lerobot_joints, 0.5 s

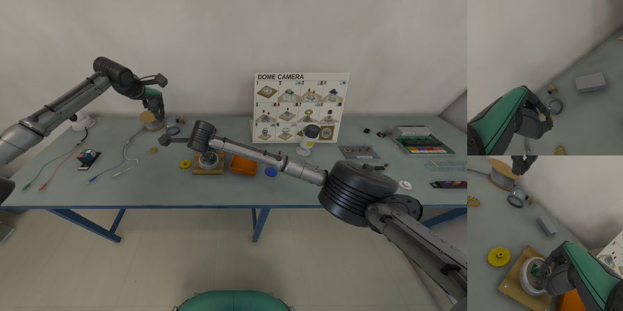R joints 78 6 -76 80 25 -81 70, 597 92 746, 4 -1 -100, 100 2 4, 5, tips 16 32 124, 16 62 125, 6 44 66, -10 42 59, -22 41 53. L joints 85 43 -59 74 55 -67 27, 714 276 843, 0 0 -100, -100 0 0, 0, tips 15 -34 124, 16 -55 125, 6 -44 72, -10 -40 64, -22 -39 58. Torso joints 144. Base. Head 0 32. Camera 201 0 1180, 68 0 -73, 0 -100 0
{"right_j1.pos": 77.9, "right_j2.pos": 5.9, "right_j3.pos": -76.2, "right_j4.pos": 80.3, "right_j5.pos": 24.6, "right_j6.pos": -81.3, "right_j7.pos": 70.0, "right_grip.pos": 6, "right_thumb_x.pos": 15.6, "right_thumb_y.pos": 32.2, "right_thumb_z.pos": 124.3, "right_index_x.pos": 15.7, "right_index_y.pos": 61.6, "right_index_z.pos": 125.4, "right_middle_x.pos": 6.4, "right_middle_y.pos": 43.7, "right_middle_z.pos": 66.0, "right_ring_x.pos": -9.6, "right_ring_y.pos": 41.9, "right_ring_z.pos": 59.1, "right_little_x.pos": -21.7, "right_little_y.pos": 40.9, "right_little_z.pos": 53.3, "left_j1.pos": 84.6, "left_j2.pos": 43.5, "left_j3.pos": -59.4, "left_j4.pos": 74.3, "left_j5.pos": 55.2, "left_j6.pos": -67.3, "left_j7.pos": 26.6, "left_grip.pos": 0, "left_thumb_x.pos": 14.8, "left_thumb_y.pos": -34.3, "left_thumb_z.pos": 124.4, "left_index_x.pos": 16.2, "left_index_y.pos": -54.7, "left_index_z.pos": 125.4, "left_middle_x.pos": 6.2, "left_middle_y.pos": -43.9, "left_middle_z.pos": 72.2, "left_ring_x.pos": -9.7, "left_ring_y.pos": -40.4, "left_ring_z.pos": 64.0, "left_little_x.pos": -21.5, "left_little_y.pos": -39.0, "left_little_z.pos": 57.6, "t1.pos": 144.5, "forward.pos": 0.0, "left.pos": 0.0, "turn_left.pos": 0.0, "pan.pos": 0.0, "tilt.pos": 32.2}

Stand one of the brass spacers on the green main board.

{"right_j1.pos": 79.4, "right_j2.pos": 6.2, "right_j3.pos": -74.5, "right_j4.pos": 82.2, "right_j5.pos": 26.0, "right_j6.pos": -84.0, "right_j7.pos": 68.9, "right_grip.pos": 12, "right_thumb_x.pos": 15.5, "right_thumb_y.pos": 26.7, "right_thumb_z.pos": 124.5, "right_index_x.pos": 15.7, "right_index_y.pos": 67.4, "right_index_z.pos": 125.6, "right_middle_x.pos": 6.3, "right_middle_y.pos": 43.7, "right_middle_z.pos": 65.9, "right_ring_x.pos": -9.7, "right_ring_y.pos": 41.6, "right_ring_z.pos": 59.1, "right_little_x.pos": -21.3, "right_little_y.pos": 40.5, "right_little_z.pos": 54.1, "left_j1.pos": 84.6, "left_j2.pos": 43.5, "left_j3.pos": -59.4, "left_j4.pos": 74.4, "left_j5.pos": 55.2, "left_j6.pos": -67.3, "left_j7.pos": 26.6, "left_grip.pos": 0, "left_thumb_x.pos": 15.1, "left_thumb_y.pos": -36.9, "left_thumb_z.pos": 123.8, "left_index_x.pos": 16.1, "left_index_y.pos": -51.9, "left_index_z.pos": 124.4, "left_middle_x.pos": 6.1, "left_middle_y.pos": -43.9, "left_middle_z.pos": 72.1, "left_ring_x.pos": -9.8, "left_ring_y.pos": -40.5, "left_ring_z.pos": 63.9, "left_little_x.pos": -21.3, "left_little_y.pos": -39.0, "left_little_z.pos": 57.4, "t1.pos": 144.4, "forward.pos": -0.1, "left.pos": 0.0, "turn_left.pos": 0.0, "pan.pos": 0.0, "tilt.pos": 32.3}
